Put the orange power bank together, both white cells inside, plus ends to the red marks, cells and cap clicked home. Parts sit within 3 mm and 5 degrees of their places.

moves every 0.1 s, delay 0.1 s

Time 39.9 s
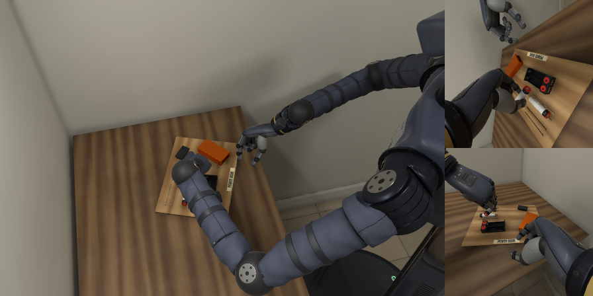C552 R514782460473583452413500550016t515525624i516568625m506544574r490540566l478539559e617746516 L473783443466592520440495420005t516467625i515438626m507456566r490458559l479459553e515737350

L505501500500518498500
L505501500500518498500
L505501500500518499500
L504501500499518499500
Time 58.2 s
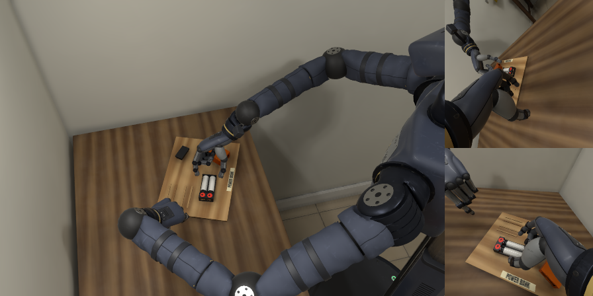C552 R485785448495587450401500511037t515511624i515583626m506543574r490540566l479539559e580731511 L460782401483596521422500438041t515492625i515415625m506456574r490460566l478461560e511734336

R498520496
R499519496e498507493
R500515496t500505501i500497500e499505495
R500510498t500506501i500496500e499504496
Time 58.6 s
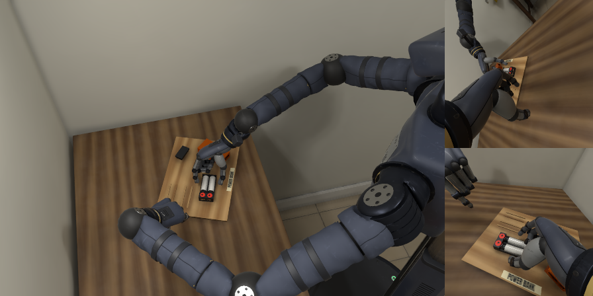C552 R484793447495587451400500510037t515511624i515583626m506543574r490540566l479539559e579734508 L460782401484596521422500438041t515492625i515415625m506456574r490460566l478461560e511734336

R500506499t500505500
R500503500t500504500i500494500
Rt500503500
Rt500503500i500494500
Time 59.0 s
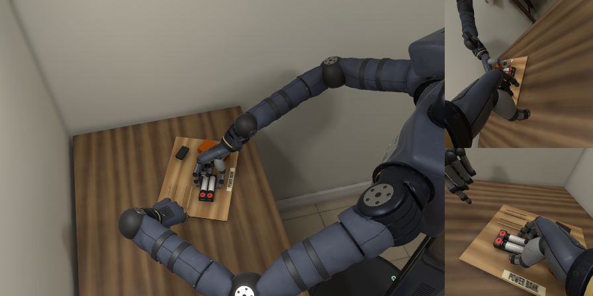C552 R484795446495587451400500510028t515517624i515577626m506543574r490540566l479539559e579735507 L460782401483596521422500438041t515492625i515415625m506456574r490460566l478461560e511734336

Rt500504500i500499500
Rt500500499i500497500
Rt500507499i501490498m500500499r500500499
R499499500t501515497i502483496m500500497r500500497l500500497 L500500501500499500500
R500496500t502521496i503478495l501500497 L501499502499497499500
R501490500i502481495m500500497r500500497 L503497504499494499500
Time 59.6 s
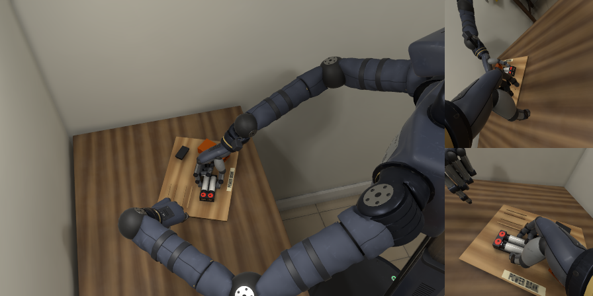C552 R484795446495587451400500510025t515518624i515572625m506543572r490540563l479539557e579734507 L460782401484597520423500436041t515492625i515415625m506456574r490460566l478461560e511734336

R503483501t501522495i502481495m500500497r500500497l501501498 L504495509498489499500
R508477502499501500500t501515497i501487497m500500497l501501498 L505493512498486498500
R519477506499502500500t501513498i501489498m500500497r500500497l500500498 L506492514498484497500
R529479510500504501500t502515497i502486497m500500497l500500498 L506492515497482497500
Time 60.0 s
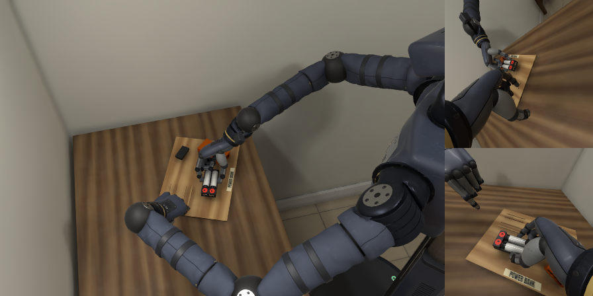C552 R488786448494587450401500511025t515519624i515573625m506543568r490540560l479540555e582732513 L462779406483598514437500422041t515492625i515415625m506456574r490460566l478461560e512735334

R538481513499505501500t501517497i502483496m500500497r500501497l500500498 L507493515497482497500
R543483515499505500500t502519497i503481496m500500497l500501498e535498530 L507493514498482496500
R544484516499505500500t502521496i503479495r500501498l500501498e537497528 L506493514499482496500
R544484516499506500500m500501498r500501498e538497525 L506494514499482497500
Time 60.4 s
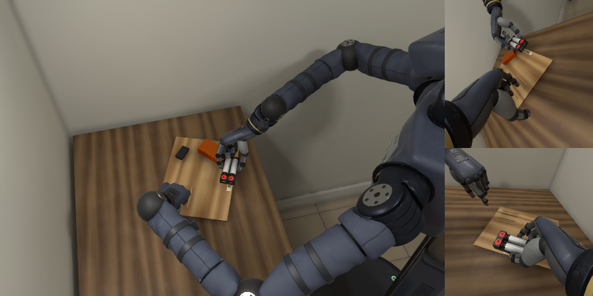C552 R506778454489586450402498520024t515519624i515573625m506544564r490541557l478541552e597731526 L464776412486599506461500408041t515492625i515415625m506456574r490460566l478461560e513735332

R544485517499506499500l500501499 L506495514499482496500
R544485518499506499500m500501499r500501499 L506494514499482496500
R543485519499507500500 L505494515499482496500
R542485521499508500500 L505495515500482496500
